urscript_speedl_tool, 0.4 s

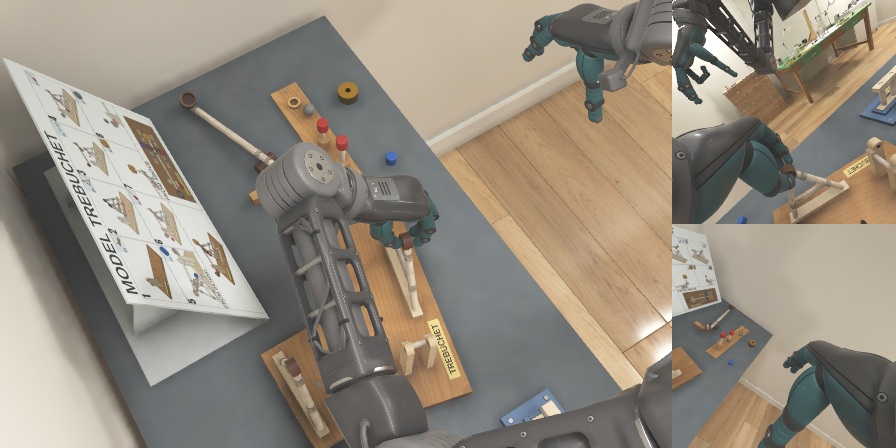R 252 813 620, 0 100 0, -53 0 85, 96, tips 15 -12 123, 24 105 124, 6 106 125, -10 40 66. L 55 959 479, 13 99 1, -95 13 -29, 13, tips 15 -34 125, 24 -62 125, 7 -61 126, -10 -43 57. Base. Camera 1108, -3 89 46, 100 4 0

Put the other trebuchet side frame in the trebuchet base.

speedl(in_tool([0.000, 0.000, 0.000, 0.00, 0.00, 0.00]), a=5) # right
rq_move(0) # right
set_thumb([0.000, 0.000, 0.000]) # right
set_index([0.000, 0.000, 0.000]) # right
set_middle([0.000, 0.000, 0.000]) # right
set_ring([0.000, 0.000, 0.000]) # right
speedl(in_tool([0.037, 0.039, -0.108, -0.04, 0.00, -0.06]), a=5) # left
rq_move(178) # left
set_thumb([0.000, 0.010, 0.000]) # left
set_index([0.000, -0.006, 0.000]) # left
set_middle([-0.003, -0.006, -0.001]) # left
set_ring([0.000, 0.005, 0.019]) # left
set_base([0.000, 0.000, 0.000])
